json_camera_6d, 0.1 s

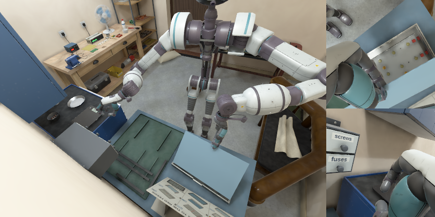R -379 47 971, -32 85 42, -93 -20 -30, 9, tips 24 38 133, 26 79 136, 9 54 93. L 289 211 816, -40 92 2, -42 -17 -89, 0, tips 23 -53 150, 28 -70 153, 6 -71 152. Base. Camera 992, -10 -66 -74
{"right": {"position": [-0.379, 0.047, 0.971], "rotation": [0.170, 0.484, -0.858, -0.933, -0.200, -0.298], "gripper": 0.009, "thumb": [0.024, 0.038, 0.133], "index": [0.026, 0.079, 0.136], "middle": [0.009, 0.054, 0.093]}, "left": {"position": [0.289, 0.211, 0.816], "rotation": [0.812, 0.364, -0.456, -0.425, -0.167, -0.890], "gripper": 0.000, "thumb": [0.023, -0.053, 0.150], "index": [0.028, -0.070, 0.153], "middle": [0.006, -0.071, 0.152]}, "base": [0.000, 0.000, 0.000]}

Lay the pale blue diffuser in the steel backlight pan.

{"right": {"position": [-0.378, 0.047, 0.971], "rotation": [0.170, 0.484, -0.858, -0.933, -0.201, -0.298], "gripper": 0.009, "thumb": [0.024, 0.037, 0.133], "index": [0.026, 0.079, 0.136], "middle": [0.008, 0.054, 0.093]}, "left": {"position": [0.285, 0.213, 0.817], "rotation": [0.805, 0.362, -0.469, -0.446, -0.151, -0.882], "gripper": 0.000, "thumb": [0.026, -0.080, 0.136], "index": [0.029, -0.050, 0.144], "middle": [0.007, -0.064, 0.149]}, "base": [0.000, 0.000, 0.000]}
